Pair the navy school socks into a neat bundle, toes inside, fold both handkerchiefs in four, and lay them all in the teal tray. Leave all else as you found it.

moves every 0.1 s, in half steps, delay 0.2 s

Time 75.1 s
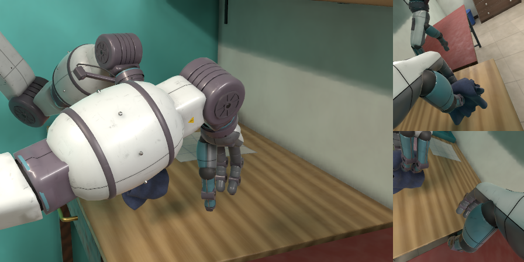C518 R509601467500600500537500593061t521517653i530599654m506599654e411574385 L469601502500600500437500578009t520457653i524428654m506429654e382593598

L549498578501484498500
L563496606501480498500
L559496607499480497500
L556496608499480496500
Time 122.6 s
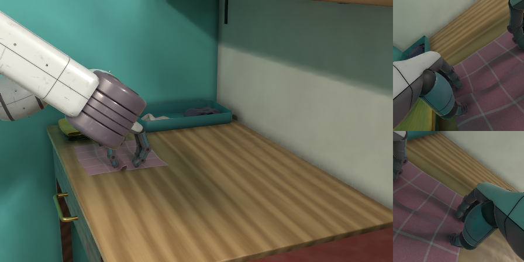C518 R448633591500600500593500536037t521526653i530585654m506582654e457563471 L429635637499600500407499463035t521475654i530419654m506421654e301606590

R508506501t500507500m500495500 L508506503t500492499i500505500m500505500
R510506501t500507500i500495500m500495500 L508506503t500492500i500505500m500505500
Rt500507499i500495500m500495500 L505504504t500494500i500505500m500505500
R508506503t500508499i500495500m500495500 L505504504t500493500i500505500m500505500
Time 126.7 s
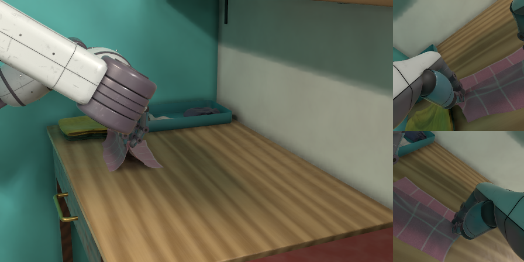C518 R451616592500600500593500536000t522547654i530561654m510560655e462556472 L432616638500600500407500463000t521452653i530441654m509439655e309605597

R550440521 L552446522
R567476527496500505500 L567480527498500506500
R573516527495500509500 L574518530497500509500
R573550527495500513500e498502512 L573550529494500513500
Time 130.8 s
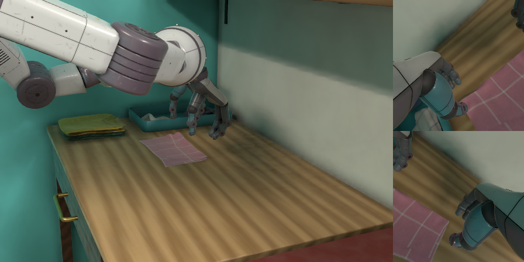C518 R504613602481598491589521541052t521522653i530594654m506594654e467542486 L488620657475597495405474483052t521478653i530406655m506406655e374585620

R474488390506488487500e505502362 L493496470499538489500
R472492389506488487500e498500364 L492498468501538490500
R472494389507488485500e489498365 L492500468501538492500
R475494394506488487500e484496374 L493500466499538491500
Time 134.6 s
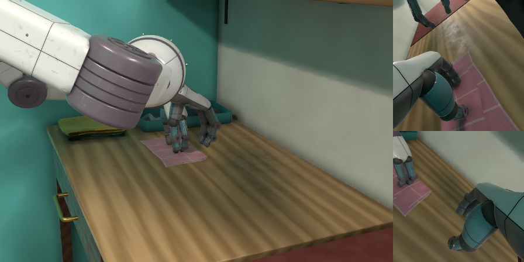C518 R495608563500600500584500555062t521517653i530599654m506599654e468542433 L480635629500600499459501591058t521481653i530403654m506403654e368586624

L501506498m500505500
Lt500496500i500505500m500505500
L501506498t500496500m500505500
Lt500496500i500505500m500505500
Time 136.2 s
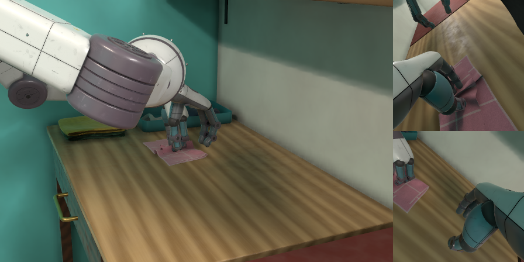C518 R495608563500600500584500555062t521517653i530599654m506599654e468542433 L481635627500600500459500591019t521464654i529421655m506429655e368586623

Lt500493499i500505500m500506499
L501504498t500492499i500505500m500506499
Lt500493500i500505500m500505500
L501504498i500505500
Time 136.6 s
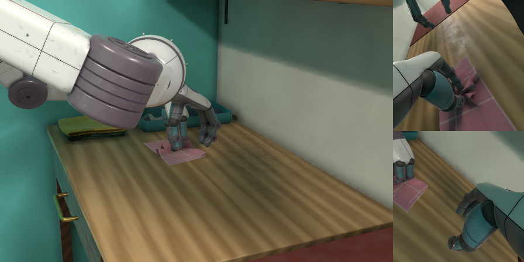C518 R495608563500600500584500555062t521517653i530599654m506599654e468542433 L481635627500600500459500591006t521458654i530427655m506435655e368586623

Lt500494500i500506500
Lt500492499i500506500m500502499
Lt500496499i500507499
Lt501488497i500506498m500504498
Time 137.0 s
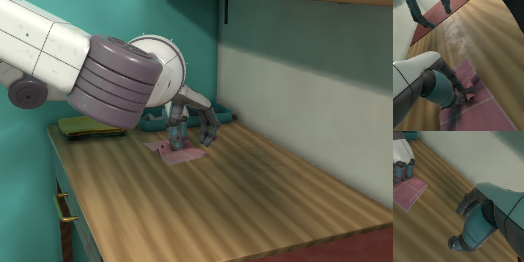C518 R495608563500600500584500555062t521517653i530599654m506599654e468542433 L481635626500600500459500591000t521454655i530433655m506438656e368586623

Lt503474491i499514494m501509496
L500504500t505461483i498522489m501513493
L500498500t505459480i498526487m501514492
L500488500
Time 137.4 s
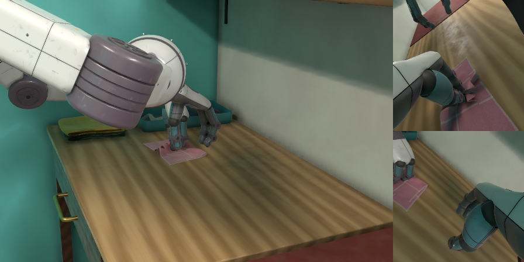C518 R495608563500600500584500555062t521517653i530599654m506599654e468542433 L481635626500600500459500591000t521452654i530435655m506439655e368586623

L500470500m501512493
L500450500
L500426500
L498412499501496498500e503490510
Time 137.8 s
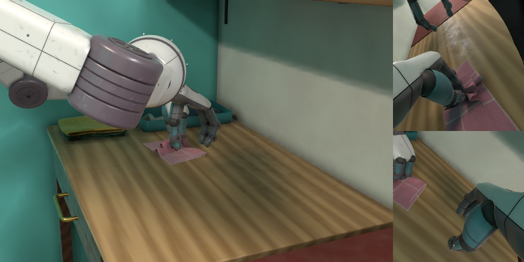C518 R495608563500600500584500555062t521517653i530599654m506599654e468542433 L481631626500600500459500591000t523451654i531435655m510439655e368586624

L498416499502484494500
L496428499505470491500
L496436499507462492500
L496434499506462489500
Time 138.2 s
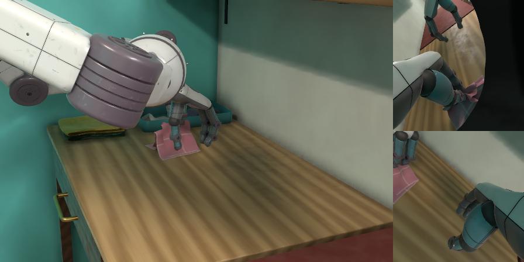C518 R496608563500600500584500555062t521517653i530599654m506599654e468541433 L481616626502600501455500589000t523451654i531434655m509439655e368584626

L499434497506462487500
L497442497506464489500
L499464497504478493500
L500486500
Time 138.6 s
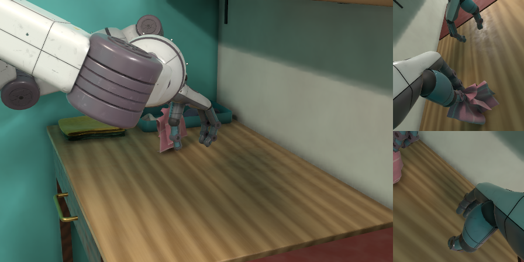C518 R495608563500600500584500555062t521517653i530599654m506599654e467542433 L481601627508599508431500572000t523451654i531434655m509439655e361587625

hold
hold
hold
hold
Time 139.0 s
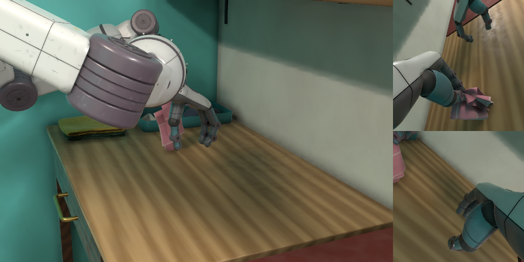C518 R495608563500600500584500555062t521517653i530599654m506599654e467542433 L481598626510599510426500568000t523451654i531435655m509439655e359588625

hold
hold
hold
hold
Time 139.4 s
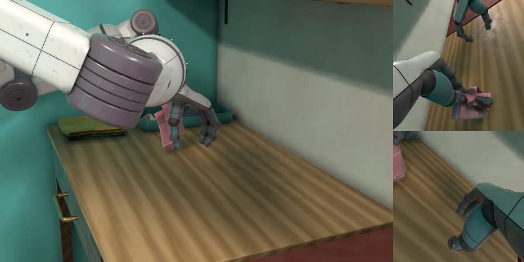C518 R495608563500600500584500555062t521517653i530599654m506599654e467542433 L481598626510599510426500568000t523451654i531435655m509439655e359588625

hold
hold
hold
hold
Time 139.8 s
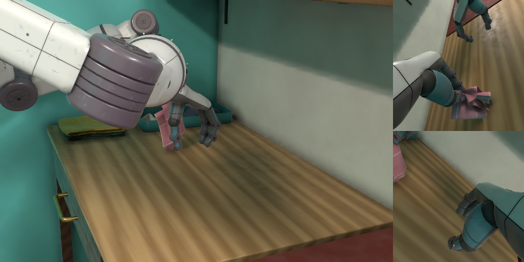C518 R495608563500600500584500555062t521517653i530599654m506599654e467542433 L481598626510599510426500568000t523451654i531435655m509439655e359588625

hold
hold
hold
hold
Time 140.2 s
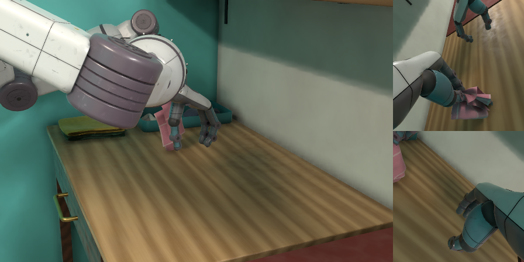C518 R495608563500600500584500555062t521517653i530599654m506599654e467542433 L481598626510599510426500568000t523451654i531435655m509439655e359588625

hold
hold
hold
hold
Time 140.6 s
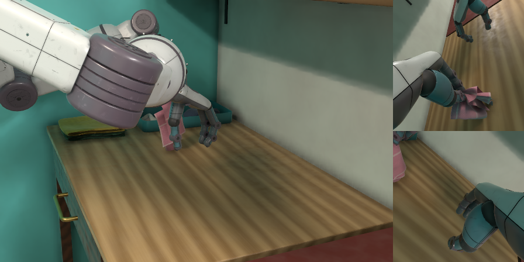C518 R495608563500600500584500555062t521517653i530599654m506599654e467542433 L481598626510599510427500568000t523451654i531435655m509439655e359588625

hold
hold
hold
hold
L502494501498484499500e499512485
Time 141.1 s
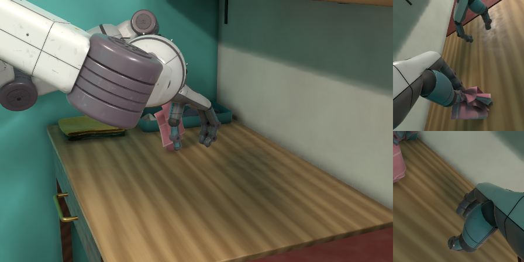C518 R495608563500600500584500555062t521517653i530599654m506599654e467542433 L481598626510599510427500568000t523451654i531435655m509439655e359588625

L503486503496468499500
L504482508497458497500
L506482513497458497500
L508488513497458497500
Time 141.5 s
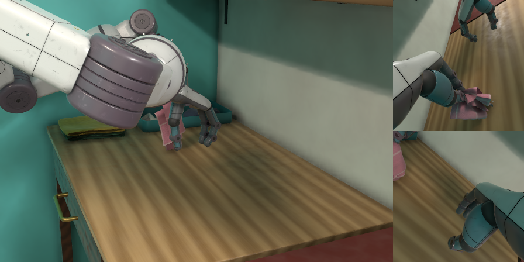C518 R495608563500600500584500555062t521517653i530599654m506599654e468542433 L481597627509599510422501563000t523451654i531435655m509439655e359590622

L509494516497458497500
L511496518499458497500
L511496518498460499500t503461481
L511498518498460499500e513514468
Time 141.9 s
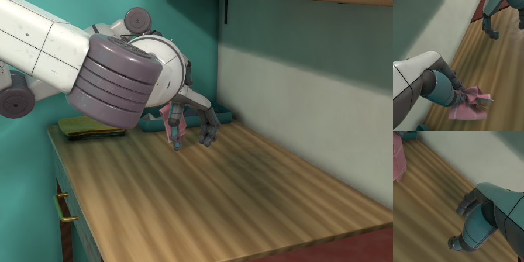C518 R495608563500600500584500555062t521517653i530599654m506599654e467542433 L483594629508599509406504534000t523450654i531434655m509439655e358593618

L512496521497460497500
L513500519497458497500
L513502517498458499500i498524488
L513500517498458499500
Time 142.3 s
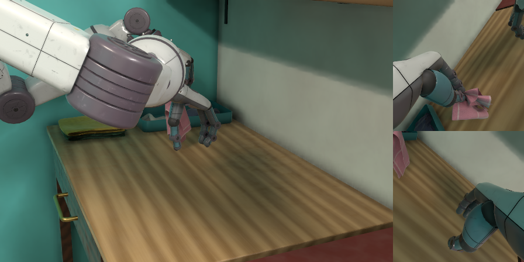C518 R495608563500600500584500555062t521517653i530599654m506599654e468542433 L485593633507599508400506507000t522451654i531436655m509440655e361595612

L511500518499462497500i498525488
L505502510499474497500
hold
hold
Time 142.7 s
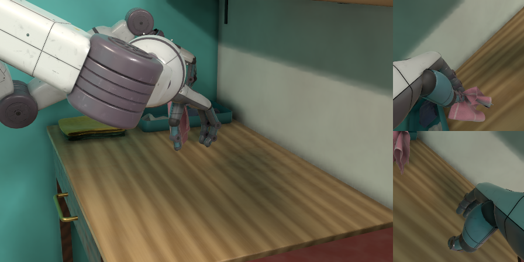C518 R496608563500600500584500555062t521517653i530599654m506599654e468542433 L487593637505600507402507479000t520451654i530436655m509438656e364597606

hold
hold
hold
L496502499502502501500
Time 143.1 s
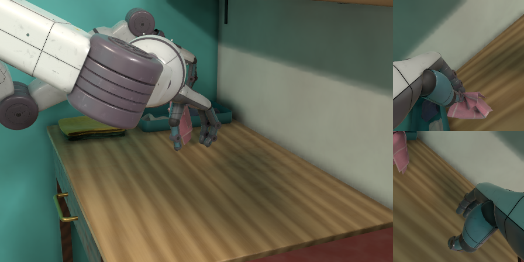C518 R496608563500600500584500555062t521517653i530599654m506599654e468542433 L488593637506600508404507474000t520450654i531435655m509436656e365597605

L497502501
hold
Li498521489
hold
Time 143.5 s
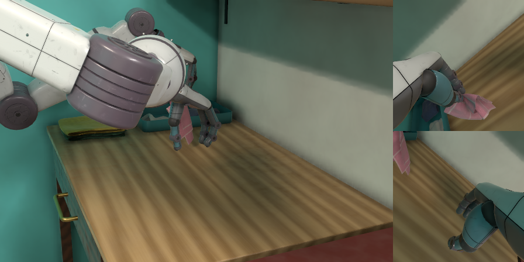C518 R495608563500600500584500555062t521517653i530599654m506599654e468542433 L487593637505600508404507474000t518450654i531438654m509436656e364598605

hold
hold
hold
hold
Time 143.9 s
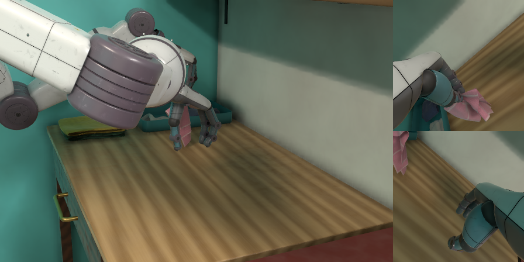C518 R495608563500600500584500555062t521517653i530599654m506599654e468542433 L487592637505599509404508474000t518450653i530437654m509435657e365597605

hold
hold
hold
hold
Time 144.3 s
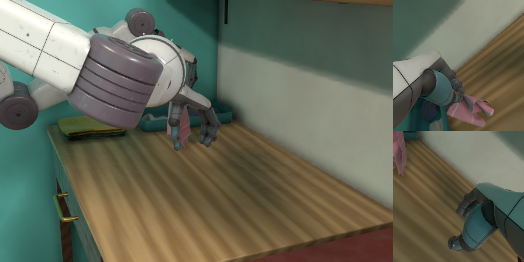C518 R496608563500600500584500555062t521517653i530599654m506599654e468542433 L487593637505600508404507474000t517450653i529438654m510435657e365597605

hold
hold
hold
hold
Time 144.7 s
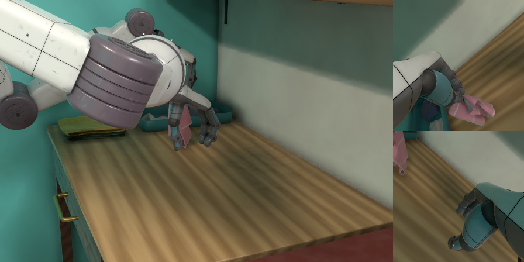C518 R495608563500600500584500555062t521517653i530599654m506599654e468542433 L487593637505600508404507474000t516450653i529440653m510435657e364598605

hold
hold
hold
hold
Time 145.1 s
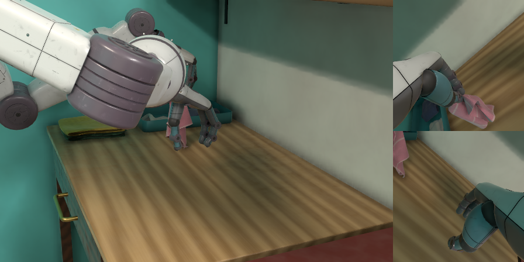C518 R495608563500600500584500555062t521517653i530599654m506599654e468542433 L487593637505600508404507475000t516450653i529440653m510434657e365598605

hold
hold
hold
hold
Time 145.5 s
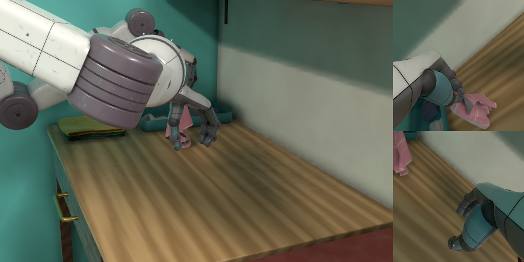C518 R495608563500600500584500555062t521517653i530599654m506599654e468542433 L487593637505600508404507475000t516450653i529440653m510434657e365597605

hold
hold
hold
hold
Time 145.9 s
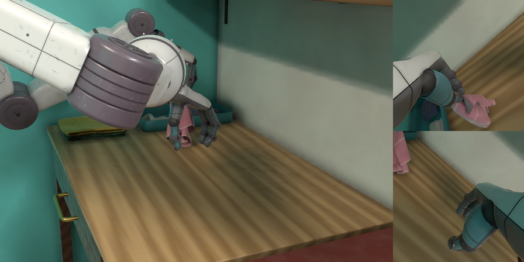C518 R495608563500600500584500555062t521517653i530599654m506599654e468542433 L487593637505600508404507475000t516450653i529440653m510434657e365597605

hold
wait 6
R499498502502502501500t500502500
R489494513513510500500t500505500i500496500m500497500
R478488526523518501500t500508500i500493500m500493500
